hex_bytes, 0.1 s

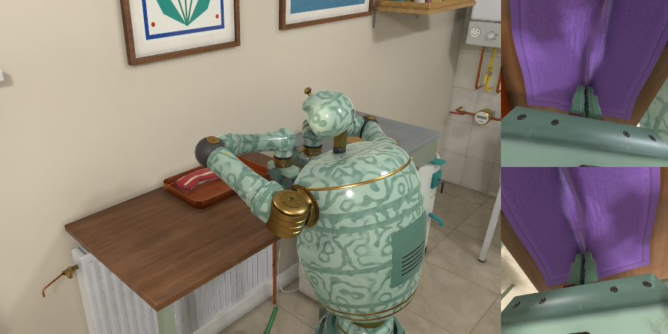R 213 773 1518, 0 100 0, -67 0 75, 4. L 103 773 1424, 1 100 1, 66 0 -75, 4. Base. Camera 789, -1 42 91, 100 2 0

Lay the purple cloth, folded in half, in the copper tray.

80180474E800800800FFF80C7FB74F800800800FFF800800800
